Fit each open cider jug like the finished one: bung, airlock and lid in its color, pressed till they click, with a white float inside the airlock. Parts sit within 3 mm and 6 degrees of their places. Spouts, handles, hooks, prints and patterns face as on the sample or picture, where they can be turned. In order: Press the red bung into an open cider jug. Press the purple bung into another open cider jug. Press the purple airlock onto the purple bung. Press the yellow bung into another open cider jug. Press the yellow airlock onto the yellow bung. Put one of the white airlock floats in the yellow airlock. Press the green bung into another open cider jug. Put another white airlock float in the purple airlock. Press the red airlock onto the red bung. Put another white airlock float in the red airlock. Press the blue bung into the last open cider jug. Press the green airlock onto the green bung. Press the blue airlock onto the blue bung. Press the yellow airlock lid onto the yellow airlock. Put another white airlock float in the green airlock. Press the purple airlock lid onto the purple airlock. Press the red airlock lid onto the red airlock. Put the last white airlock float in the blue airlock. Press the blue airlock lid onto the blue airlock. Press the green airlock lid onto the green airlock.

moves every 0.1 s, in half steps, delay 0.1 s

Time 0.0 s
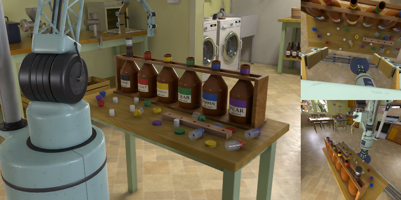C519 R483549629500600500573500431176e454408529

hold
R497492503
R494480505
R474482519
R450498536
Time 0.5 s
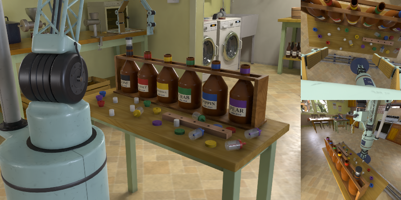C519 R482546630500600500573500431176e453408528

R428528552
R424550555
R425568554
R430578550
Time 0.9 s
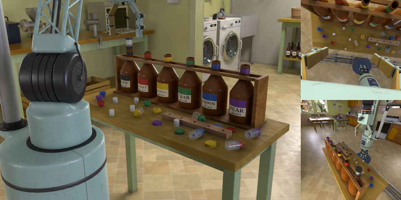C519 R468553640501600499572499431176e449411536

R435584546
R438588544504500502460
R440592544504500502460
R444594542504500502460
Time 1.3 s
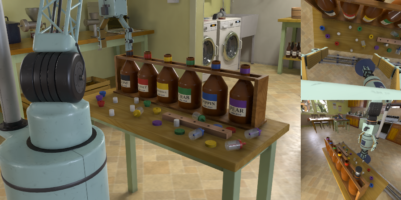C519 R454570649501600499572498431173e444419551

R447598539503500503460
R448600535503500503460
R451602535504500502460
R454602533504500502460
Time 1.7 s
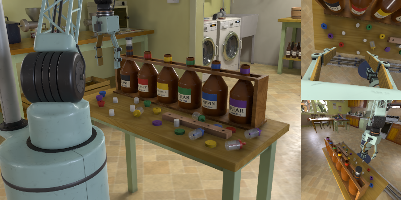C519 R443590657500600498572499431117e439430565

R459602532503498500460
R460606530503500500460
R462604526504500502473
R465600524
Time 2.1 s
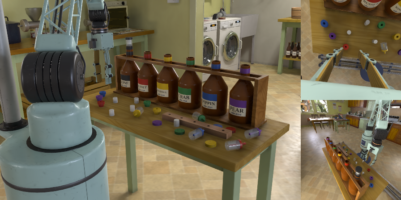C519 R434611664501600498572498431060e435442579

R475588520
R482572515
R488552510
R493532504
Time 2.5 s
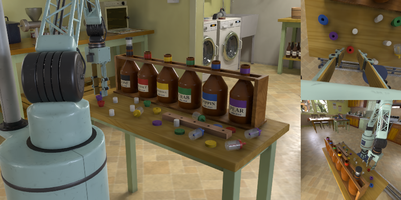C519 R429628668500600499573499431054e431454590

R497518503
R500506500
hold
hold
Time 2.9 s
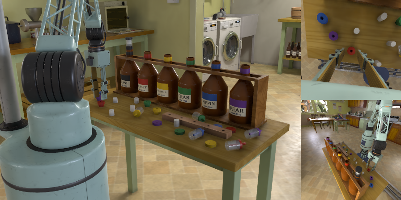C519 R429632668500600500573500431054e431457592

hold
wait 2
R502518499
R502534499
R502538499
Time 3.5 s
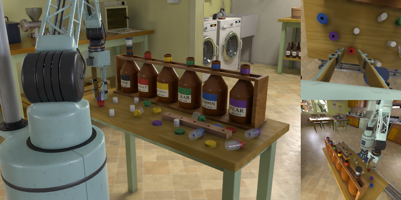C519 R429632668500600500573500431054e431457592

R502526499
R500512500
hold
hold
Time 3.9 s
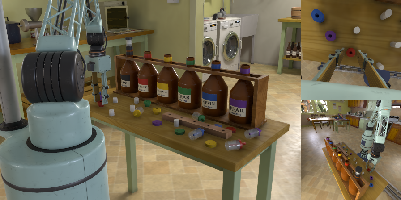C519 R429639668500600500573500431054e431461595

R500498500500500500460
R500500500500500500460
R500500500500500500460
R500500500500500500460
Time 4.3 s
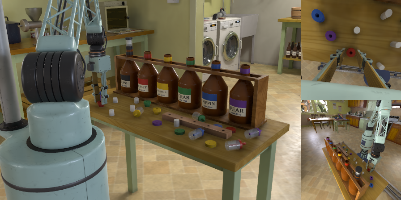C519 R429638668500600500573500431048e431461595

hold
hold
R500498500
R504488502
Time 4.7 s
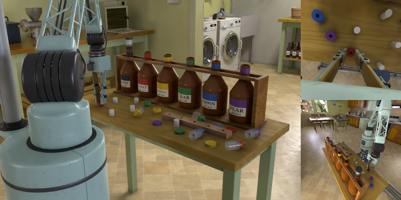C519 R429638668500600500573500431032e431461595

R508474504
R519448510
R528428515
R541412521
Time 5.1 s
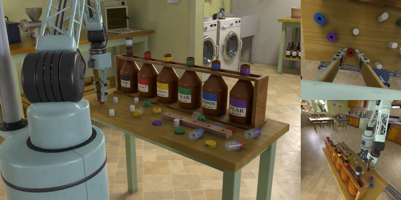C519 R431633669500600501573500431032e432458592

R550408526
R555408529
R557410531
R560414531
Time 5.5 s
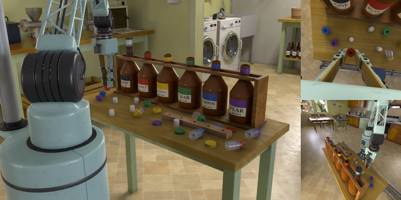C519 R440614674499600500573501431032e438450586

R562414534
R566414536
R567420538
R569424539
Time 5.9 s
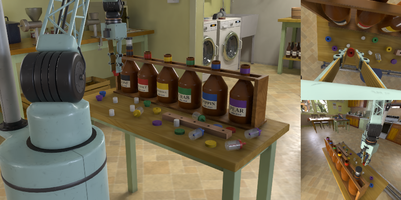C519 R453596681499600500573501431032e445446582

R570424538
R574426540
R577432543
R578438544
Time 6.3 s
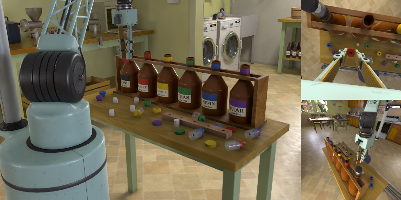C519 R467579688499600500573500431032e452447582

R581442545
R581452545
R578468541
R566490536
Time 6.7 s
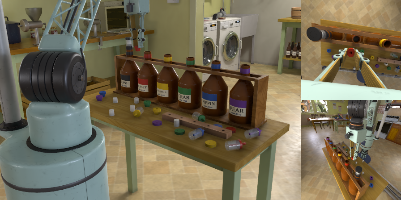C519 R484567697499600499573500431032e461453586

R550508529
R528520518
R512522508
R504512502
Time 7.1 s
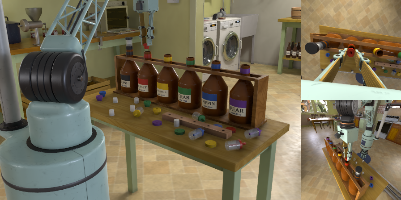C519 R494567703499600499573500431032e467461591

hold
hold
hold
hold
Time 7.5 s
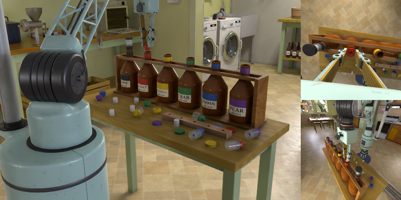C519 R495568703500600500573500431035e467461591

hold
hold
R500506500
R500514497
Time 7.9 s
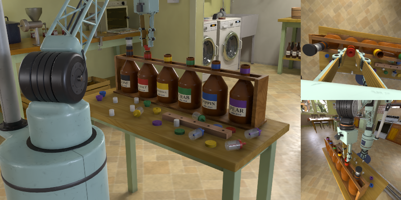C519 R495568703500600500573500431038e467461591

R500522497
R500522500
R500520500
R500520500
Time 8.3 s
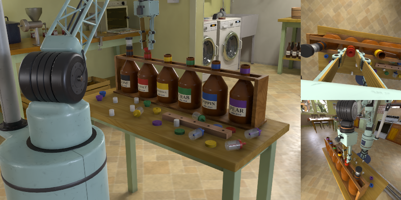C519 R495572703500600500573500431038e467462591

R500522500
R500524500
R500532500
R500540500
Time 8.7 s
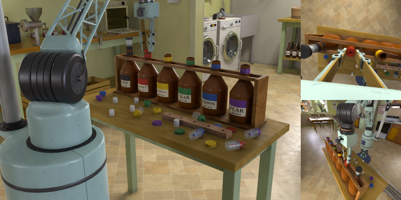C519 R495574703500600500573500431038e467463592

R500542500
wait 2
R498522501
R498504501499500498514
R500500500
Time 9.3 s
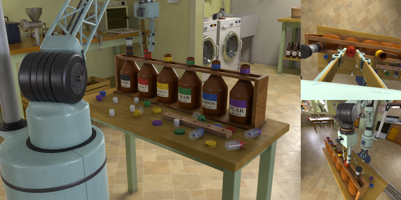C519 R495574703500600500573500431038e467463592

R500500500500500500500
hold
R500496500
R494486499
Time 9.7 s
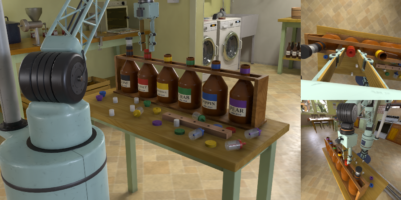C519 R495574703500600500573500431052e467463592

R486476499
R456474494500498500500
R424482490500494500500
R400504486499490498500
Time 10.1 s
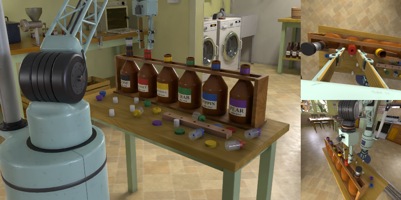C519 R491571703500600500573500431052e465460590

R395526486499488498500
R396548487500488500500
R400556486500488500500
R405566488500488503500
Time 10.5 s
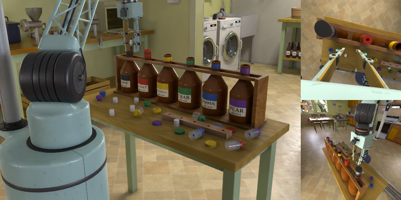C519 R470575700501600500578499437052e453454588

R407574488500488503500
R416576489500488503500
R417580488500486503500
R423586491500486503500
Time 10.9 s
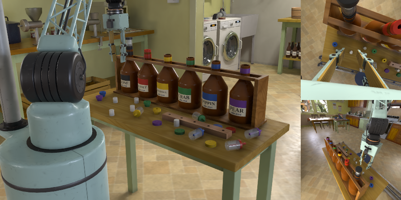C519 R451589697501600500583499444052e443456590

R427588490501488502500
R430592491501488502500
R435596491500488500500
R442594493501488502500
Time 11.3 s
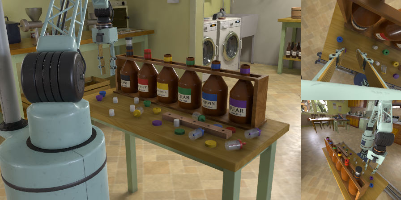C519 R436608695501600500588499452052e435461595

R450590492501490502500
R461576493501492502500
R472562495
R486540499501498502500
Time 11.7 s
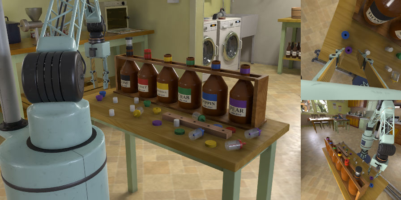C519 R425627694501600499591499459052e428470601

R493524498
R496512501
hold
hold
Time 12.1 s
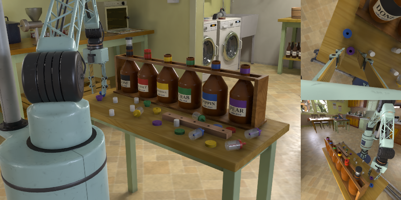C519 R423633694501600500592499460052e427473603

hold
hold
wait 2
R500514500
R500528500
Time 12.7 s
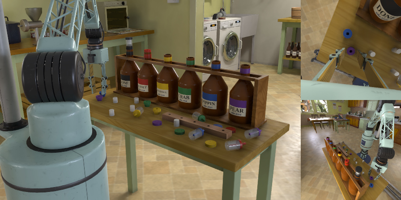C519 R423633694500600500592500460052e427473602

R500532500
R502522499
hold
R500504500
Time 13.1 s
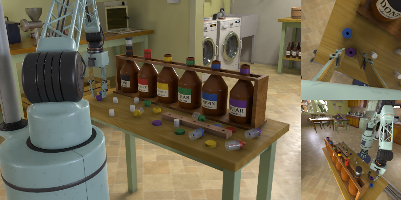C519 R423638694500600500592500460052e427476604

hold
R500500500500500500460
R500500500500500500460
R500500500500500500460
R500500500500500500460
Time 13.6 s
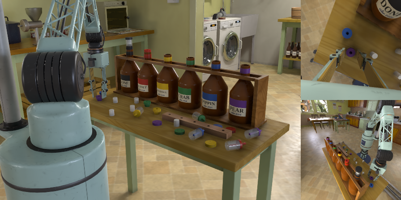C519 R423638694500600500592500460045e427477604

R500500500500500500490
R500500500500500500490
R502498499500500500490
R507490496500500500490
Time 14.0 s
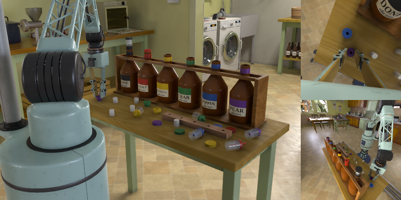C519 R423638694500600500592500460032e427477604

R516476492500500500490
R536460481
R557446471500502500500
R573438463498504501500
